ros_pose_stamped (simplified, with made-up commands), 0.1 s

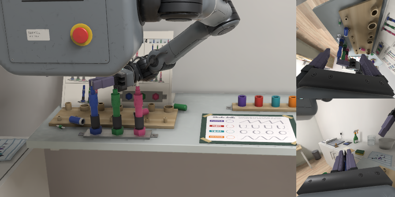R 366 66 174, -73 69 -4, 69 73 3, 12. L 457 215 200, -26 -55 -79, 90 -43 0, 94. Base. Camera -1018 -364 621, 93 17 -33, 17 -98 -4
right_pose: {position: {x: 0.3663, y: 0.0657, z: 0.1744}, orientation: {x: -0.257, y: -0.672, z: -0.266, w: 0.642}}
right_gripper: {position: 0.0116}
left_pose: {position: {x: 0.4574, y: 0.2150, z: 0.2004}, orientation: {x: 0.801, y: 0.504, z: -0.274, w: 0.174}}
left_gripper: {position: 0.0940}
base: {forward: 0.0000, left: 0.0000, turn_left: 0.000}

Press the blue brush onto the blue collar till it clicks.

right_pose: {position: {x: 0.3624, y: 0.0643, z: 0.1598}, orientation: {x: -0.265, y: -0.681, z: -0.258, w: 0.632}}
right_gripper: {position: 0.0058}
left_pose: {position: {x: 0.4561, y: 0.2148, z: 0.1998}, orientation: {x: 0.801, y: 0.504, z: -0.274, w: 0.173}}
base: {forward: -0.0001, left: -0.0002, turn_left: 0.000}
